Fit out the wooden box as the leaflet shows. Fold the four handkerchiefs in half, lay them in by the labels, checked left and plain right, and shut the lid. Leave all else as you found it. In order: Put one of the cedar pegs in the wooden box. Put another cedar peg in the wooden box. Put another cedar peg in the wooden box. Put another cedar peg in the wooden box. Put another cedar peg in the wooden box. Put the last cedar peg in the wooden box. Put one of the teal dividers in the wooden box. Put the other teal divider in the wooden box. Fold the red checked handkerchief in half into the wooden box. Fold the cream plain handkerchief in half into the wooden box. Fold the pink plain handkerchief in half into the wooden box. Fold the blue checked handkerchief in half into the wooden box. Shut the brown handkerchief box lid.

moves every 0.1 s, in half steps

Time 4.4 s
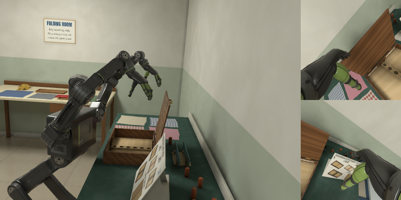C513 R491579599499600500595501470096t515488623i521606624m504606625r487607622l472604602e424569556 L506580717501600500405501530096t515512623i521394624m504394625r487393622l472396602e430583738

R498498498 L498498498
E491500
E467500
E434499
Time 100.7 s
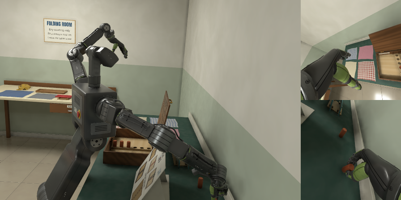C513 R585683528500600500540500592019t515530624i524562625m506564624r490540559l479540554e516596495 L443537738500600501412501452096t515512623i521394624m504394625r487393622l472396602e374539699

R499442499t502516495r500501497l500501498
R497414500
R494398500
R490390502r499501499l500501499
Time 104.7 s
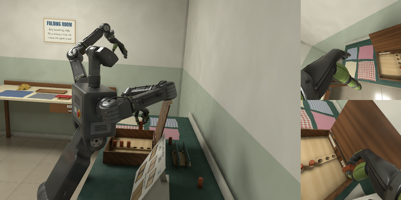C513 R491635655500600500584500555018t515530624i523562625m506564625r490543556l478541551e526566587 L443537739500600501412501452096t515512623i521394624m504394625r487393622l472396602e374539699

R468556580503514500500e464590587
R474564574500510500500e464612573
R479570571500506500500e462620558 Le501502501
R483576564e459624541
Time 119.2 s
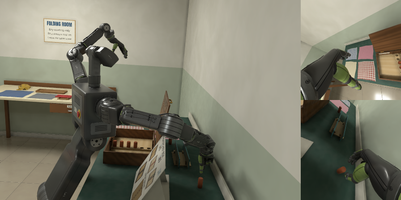C513 R578669574500600500529500596037t515521624i523572625m506573625r490540566l478539559e525587504 L443537739500600501412501452096t515512623i521394624m504394625r487393622l472396602e374539699

R499536501m500503500
R499544501
R499548501
R499546501
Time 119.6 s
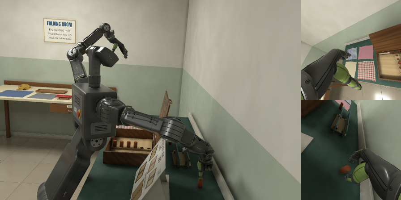C513 R578679575500600500529500596040t514520624i523574625m506575625r490540566l478539559e527591507 L443537739500600501412501452096t515512623i521394624m504394625r487393622l472396602e374539699

R499534501
R497524500
hold
R499502499
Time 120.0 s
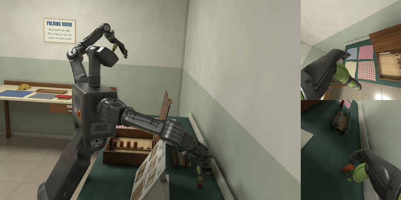C513 R578684575500600500529500596040t514520624i523574625m506575625r490540566l478539559e527595509 L443537739500600501412501452096t515512623i521394624m504394625r487393622l472396602e374539699

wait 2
Rt501505500i500496500m500495500
hold
Ri500496500m500495500
Rt500504500i500496500m500495500
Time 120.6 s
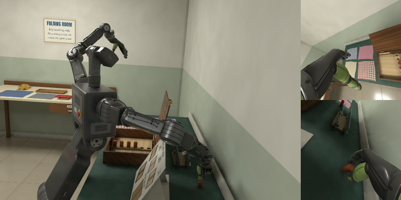C513 R578684575500600500529500596031t515524624i523570625m506570625r490540566l478539559e527595509 L443537739500600501412501452096t515512623i521394624m504394625r487393622l472396602e374539699

Ri500496500m500495500
Rt500503500i500496500m500495500
Rt500503500i500496500m500495500
Rt500504500i500496500m500495500
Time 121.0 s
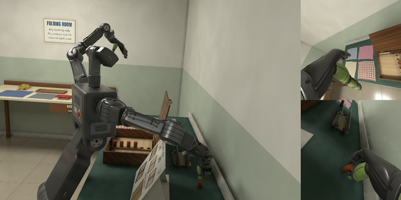C513 R578684575500600500529500596023t515527624i523565625m506564626r490540566l478539559e527595509 L443537739500600501412501452096t515512623i521394624m504394625r487393622l472396602e374539699

Rt500499500i500496500m500500499
Ri500496500m500501499
Ri500496500
Rt500505499i500499500m500498500
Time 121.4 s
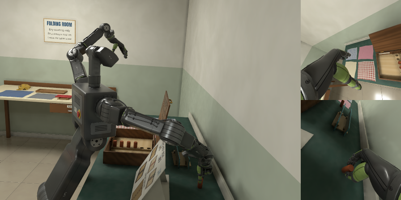C513 R578684575500600500529500596023t515525624i524561625m506564625r490540566l478539559e527595509 L443537739500600501412501452096t515512623i521394624m504394625r487393622l472396602e374539699

Rt501514497i499497499m500494499r500500498l500500498
Rt501514497m500494498r500500497l501500497
Rt501513497i499495498
Rt501514496i499493497m499493497r500500497l501501498
